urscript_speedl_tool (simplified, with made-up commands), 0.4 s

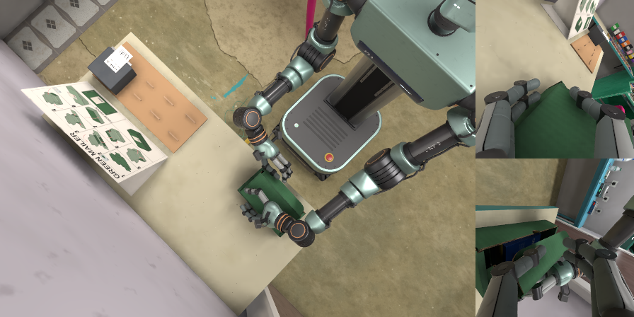R 148 1344 111, 49 49 -72, 59 -80 -14, 25, tips 0 -22 145, 12 20 146, -12 21 147. L 38 1398 36, -69 55 46, 11 -55 83, 45, tips 0 32 146, 12 -31 147, -12 -30 147. Base. Camera 2337, 0 99 13, 100 0 0

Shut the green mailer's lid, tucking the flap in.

right: speedl(in_tool([-0.014, -0.025, 0.013, 0.00, 0.00, 0.00]), a=5)
right: rq_move(201)
right: set_thumb([0.000, 0.000, 0.000])
right: set_index([0.000, 0.000, 0.000])
right: set_middle([0.000, 0.000, 0.000])
left: speedl(in_tool([0.000, 0.000, 0.000, 0.00, 0.00, 0.00]), a=5)
left: rq_move(162)
left: set_thumb([0.000, 0.000, 0.000])
left: set_index([0.000, 0.000, 0.000])
left: set_middle([0.000, 0.000, 0.000])
set_base([0.000, 0.000, 0.000])
